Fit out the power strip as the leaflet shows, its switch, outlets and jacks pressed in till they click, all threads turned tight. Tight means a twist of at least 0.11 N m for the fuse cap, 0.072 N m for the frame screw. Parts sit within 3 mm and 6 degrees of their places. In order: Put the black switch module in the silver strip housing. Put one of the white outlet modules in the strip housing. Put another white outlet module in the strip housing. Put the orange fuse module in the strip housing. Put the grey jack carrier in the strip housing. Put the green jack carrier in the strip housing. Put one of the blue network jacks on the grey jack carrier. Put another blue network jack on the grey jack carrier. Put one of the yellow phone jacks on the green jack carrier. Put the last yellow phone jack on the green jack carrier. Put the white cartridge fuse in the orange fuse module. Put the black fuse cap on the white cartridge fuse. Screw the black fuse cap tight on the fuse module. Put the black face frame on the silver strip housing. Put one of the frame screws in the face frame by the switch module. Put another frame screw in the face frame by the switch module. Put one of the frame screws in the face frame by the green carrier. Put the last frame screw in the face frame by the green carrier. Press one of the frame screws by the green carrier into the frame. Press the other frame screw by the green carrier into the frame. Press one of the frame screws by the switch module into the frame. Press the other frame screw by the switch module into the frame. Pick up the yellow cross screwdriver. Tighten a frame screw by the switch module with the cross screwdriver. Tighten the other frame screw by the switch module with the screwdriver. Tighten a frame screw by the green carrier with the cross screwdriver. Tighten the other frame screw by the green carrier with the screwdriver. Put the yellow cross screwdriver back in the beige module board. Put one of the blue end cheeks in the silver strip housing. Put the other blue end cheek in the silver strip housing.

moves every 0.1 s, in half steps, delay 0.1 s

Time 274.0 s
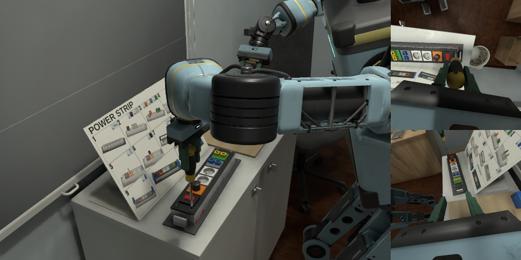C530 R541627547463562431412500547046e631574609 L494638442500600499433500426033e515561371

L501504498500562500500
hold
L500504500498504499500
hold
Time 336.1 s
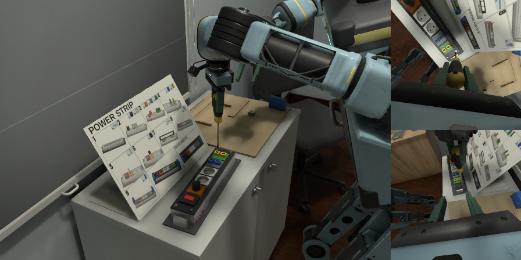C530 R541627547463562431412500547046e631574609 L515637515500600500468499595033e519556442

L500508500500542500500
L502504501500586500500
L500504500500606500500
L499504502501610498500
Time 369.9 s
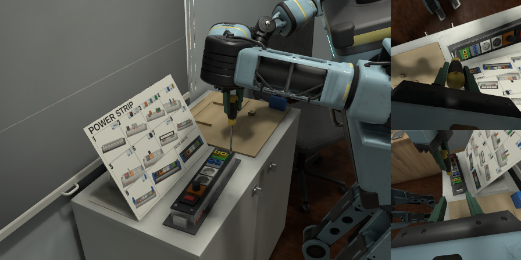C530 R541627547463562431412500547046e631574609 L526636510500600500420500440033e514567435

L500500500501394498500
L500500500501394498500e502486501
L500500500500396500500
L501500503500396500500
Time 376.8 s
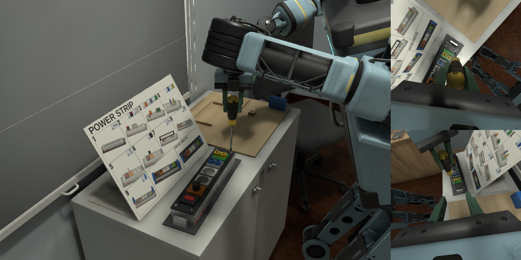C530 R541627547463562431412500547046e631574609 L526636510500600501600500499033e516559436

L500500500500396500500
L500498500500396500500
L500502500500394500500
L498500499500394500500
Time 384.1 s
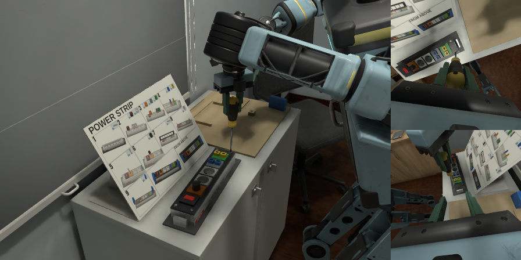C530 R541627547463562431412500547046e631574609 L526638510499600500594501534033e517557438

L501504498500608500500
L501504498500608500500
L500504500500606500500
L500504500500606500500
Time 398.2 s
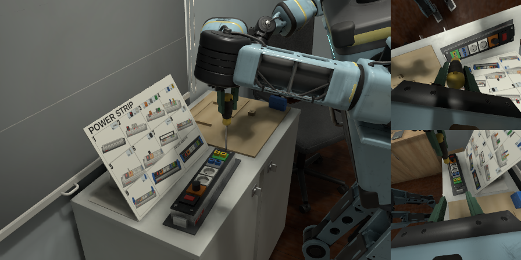C530 R541627547463562431412500547046e631574609 L520629497500600500415500447033e511561421

L461468412498470499500e497474410
L459474411500470500500e501484407
L456484407500468500500e505492407
L454488407498468499500e511494410
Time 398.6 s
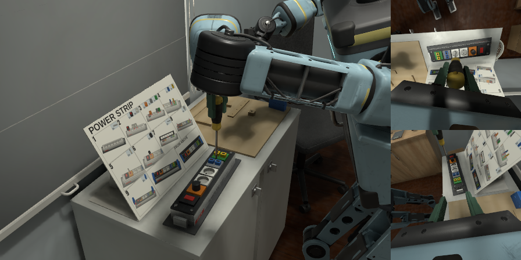C530 R541627547463562431412500547046e631574609 L511622477500600500430500429033e510556400

L457496406498468499500e515498414
L456500407500470500500e519504416
L456504407500470500500e522508417
L459510411500472500500e523514425
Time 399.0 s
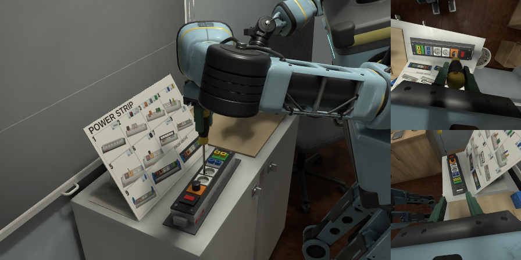C530 R541627547463562431412500547046e631574609 L502620456500600500449500414033e513555380

L467512431500478500500e520510445
L477510451498476499500
L487504476500446500500
L496502494500412500500
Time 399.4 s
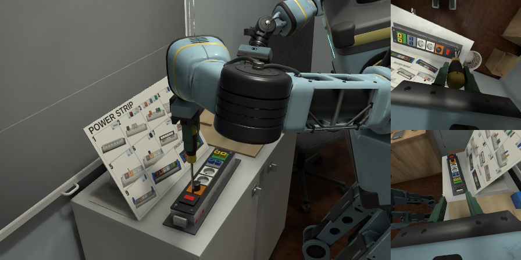C530 R541627547463562431412500547046e631574609 L494623440501600500467500406033e518558368

L500500500500396500500e501490503
L499500502500392500500
L502500501500392500500
L502498501500394500500e503492499
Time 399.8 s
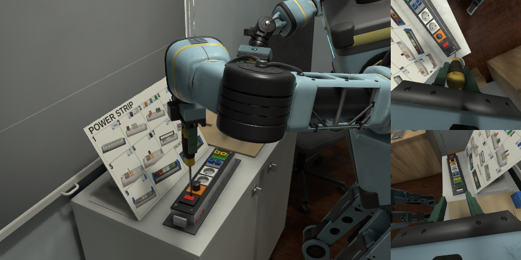C530 R541627547463562431412500547046e631574609 L494623439501600500540500408033e518557367

L500500500500394500500
L499500502502394501500e504484502
L500502500502392501500
L500500500500400500500
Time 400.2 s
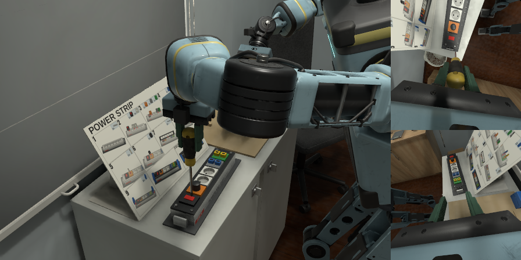C530 R541627547463562431412500547046e631574609 L494623439500600501594500466033e519554367

L500514500500438500500
L498524499500480500500
L501526498
L500518500
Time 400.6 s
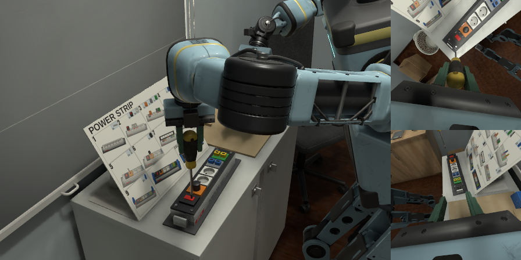C530 R541627547463562431412500547046e631574609 L494626439500600501599500513033e519555368

L500512500
L500508500
L500504500
L500502500
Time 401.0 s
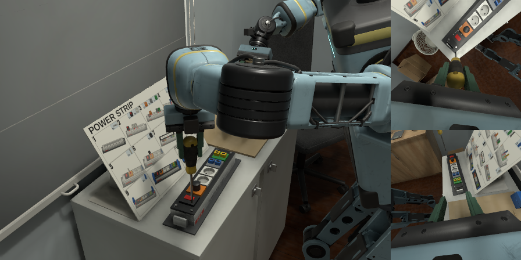C530 R541627547463562431412500547046e631574609 L494629439500600501599500513033e518556368

hold
hold
hold
L499510506
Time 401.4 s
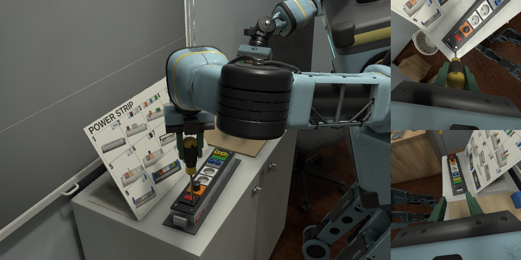C530 R541627547463562431412500547046e631574609 L494630439500600501599500513033e518557368

L498522513e492502516
L497528514500498500500
L497524512
L499520506
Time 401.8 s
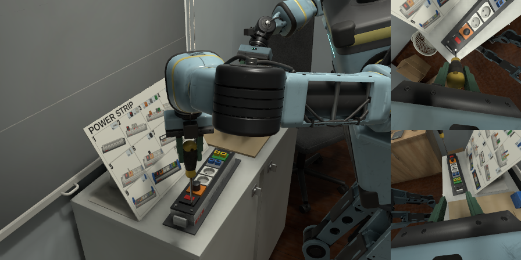C530 R541627547463562431412500547046e631574609 L493634442500600501599500514033e517557371

L501516503
L499512502
L500510500
L500506500
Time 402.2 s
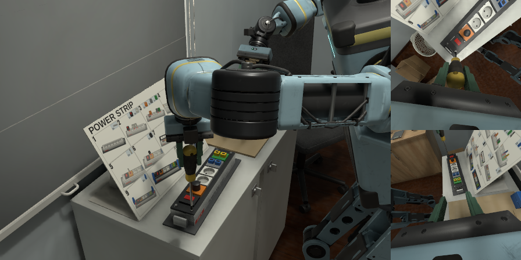C530 R541627547463562431412500547046e631574609 L493638442500600501599500514033e516559372

hold
hold
L501504498500546500500
L503506499500582500500
L501506498500560500500
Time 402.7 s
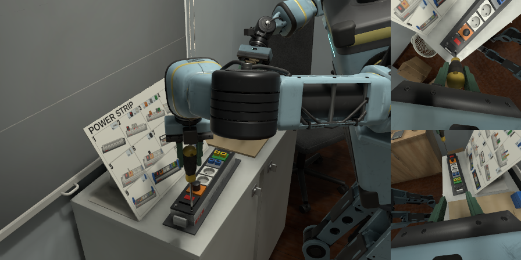C530 R541627547463562431412500547046e631574609 L493638442500600501600500500033e515560372

L501506498500522500500
hold
hold
L500506500500544500500e499498502
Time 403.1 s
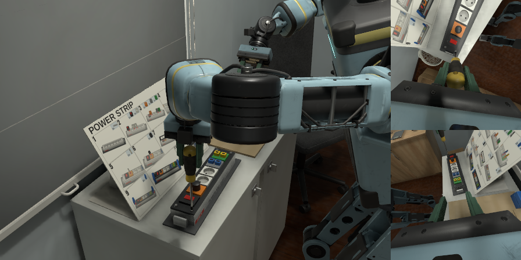C530 R541627547463562431412500547046e631574609 L494638442500600501596500474033e515561371

L501506498500582500500
L500506500500562500500
hold
hold
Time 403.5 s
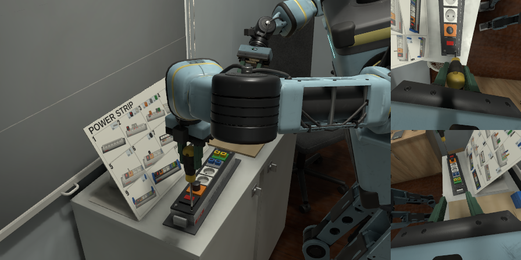C530 R541627547463562431412500547046e631574609 L494638442500600501580500439033e515561371

hold
L501506498500546500500
L501506498500582500500
L501506498501560498500e500502500
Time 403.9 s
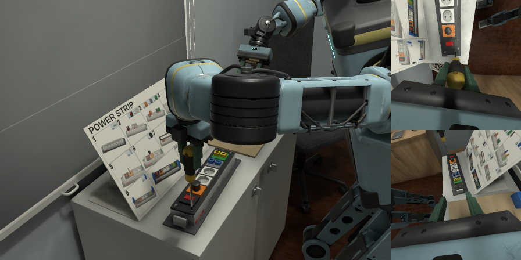C530 R541627547463562431412500547046e631574609 L494638442500600500570500428033e515561371

L500504500501522498500
hold
hold
L500504500500546500500
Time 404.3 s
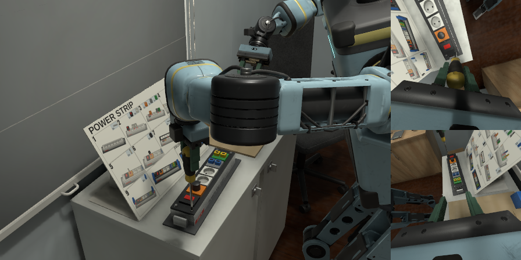C530 R541627547463562431412500547046e631574609 L494638442501600500549500413033e515561371

L501504498500582500500
L501504498500558500500
L500504500500522500500
hold
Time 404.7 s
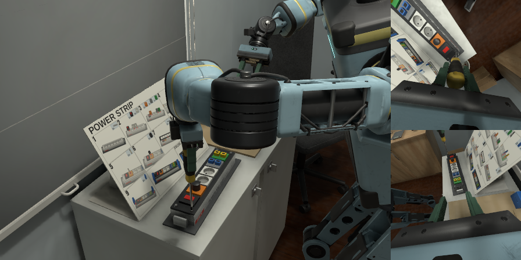C530 R541627547463562431412500547046e631574609 L494638442501600500513500401033e515562371

hold
L501504498500548500500
L501504498500584500500e500500500
L500504500500560500500
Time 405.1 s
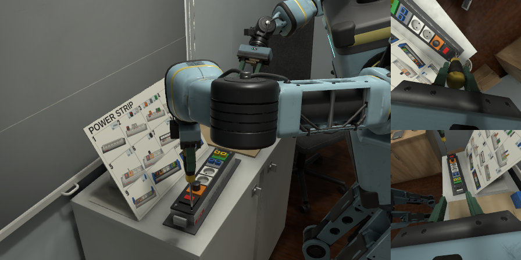C530 R541627547463562431412500547046e631574609 L494638442501600500498500400033e515563371

L500504500500524500500
hold
hold
L500502500500498500500
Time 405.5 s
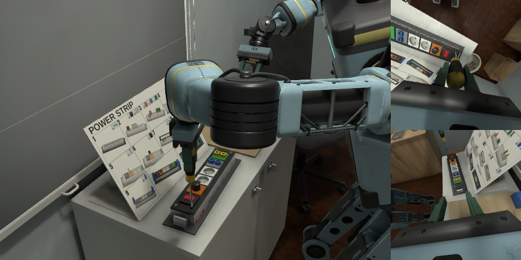C530 R541627547463562431412500547046e631574609 L494638442501600500472500404033e515562371

L500498500500494500500
L500492500500494500500
L500484500
L500470500500494500500
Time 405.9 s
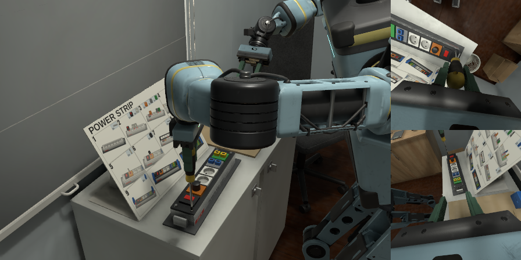C530 R540627547463562431412500547046e631574609 L494638442501600500475500403033e515562371

L495464502500490500500
L473468509500484500500
L452482517500482500500
L449492518500484500500
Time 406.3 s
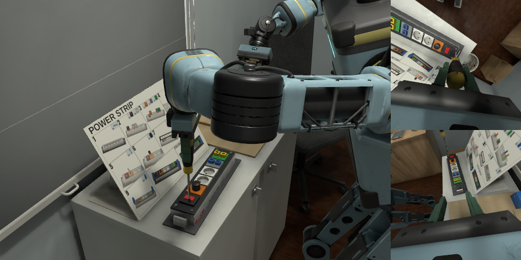C530 R541627547463562431412500547046e631574609 L491631443501600500483500402033e516560371

L463498513500482500500
L481498506500452500500e497490516
L495498502500420500500
L499498502501406503500
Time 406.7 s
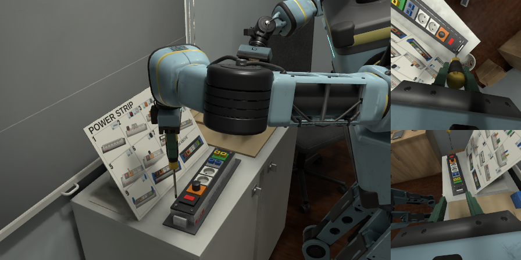C530 R540627547463562431412500547046e631574609 L483630445501600500506500400033e514559377

L500502500500402500500
L500500500500402500500e502490501
L500500500500400500500
L500500500500402500500
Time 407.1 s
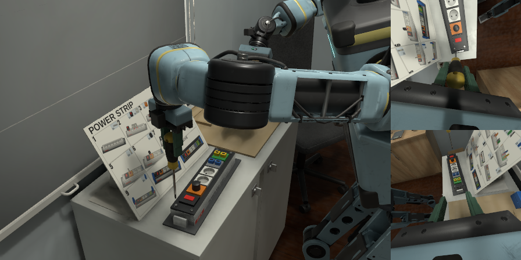C530 R541627547463562431412500547046e631574609 L483630445501600500571500430033e514557377

L500500500500402500500e503484504
L500500500500402500500
L500500500502408501500
L501508498500442500500
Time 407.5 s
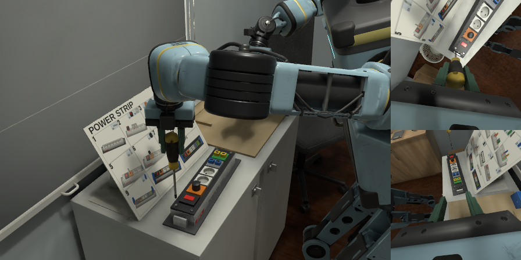C530 R541627547463562431412500547046e631574609 L483630446500600501600500497033e514555378

L501514498500480500500
L500514500
L499508502
L500504500500500500500
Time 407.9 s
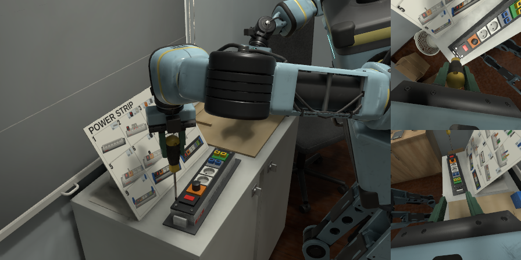C530 R541627547463562431412500547046e631574609 L483632445500600501597500523033e514555378

L500502500
hold
hold
hold
L499510506
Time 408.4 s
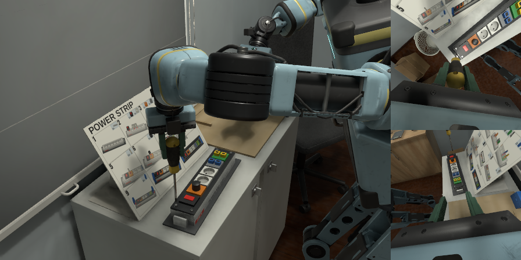C530 R541627547463562431412500547046e631574609 L483633445500600501597500523033e514556378

L498520513
L499522511
L500516504
L500514500
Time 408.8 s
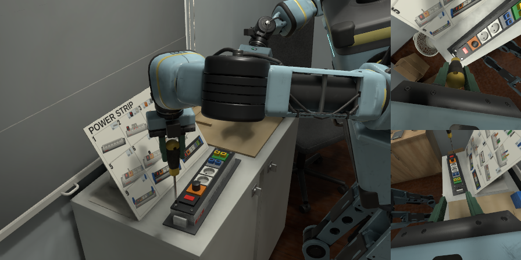C530 R541627547463562431412500547046e631574609 L483637447500600501597500523033e513557380

L500512500
hold
hold
L501506498500544500500
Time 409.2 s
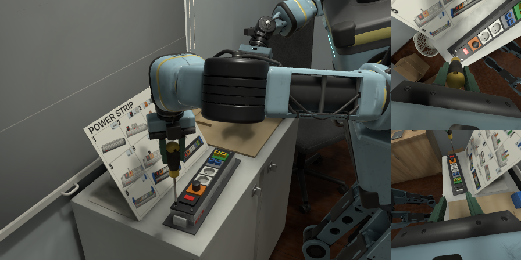C530 R541627547463562431412500547046e631574609 L483638447500600501597500523033e513558380

L501506498500582500500e499506497
L501506498501560498500
L500506500500522500500
hold
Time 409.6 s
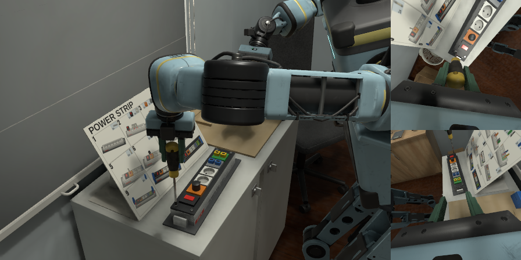C530 R541627547463562431412500547046e631574609 L483638447500600501599500484033e513559380

hold
hold
L501506498500544500500
L501506498500582500500
L501506498500560500500
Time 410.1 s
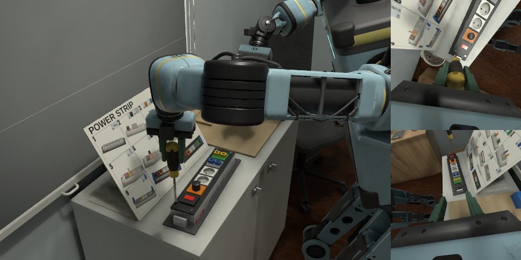C530 R541627547463562431412500547046e631574609 L483638447500600501595500470033e513559380

hold
hold
hold
L500506500498544499500e499502502
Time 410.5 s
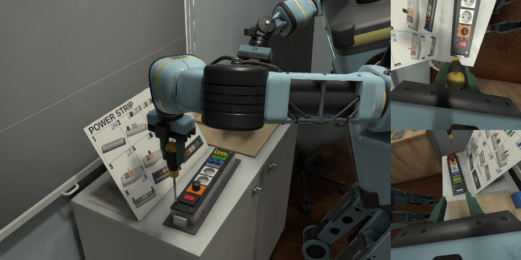C530 R541627547463562431412500547046e631574609 L483638447500600501584500446033e513560379

L500506500498582499500
L501506498500562500500
L501504498501522498500
hold
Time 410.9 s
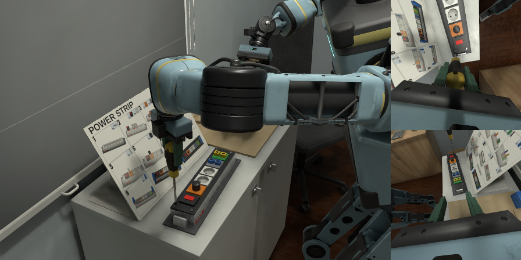C530 R541627547463562431412500547046e631574609 L483638447500600500558500419033e512561379

hold
L501504498500544500500
L501504498500582500500e499504502
L500504500498562499500
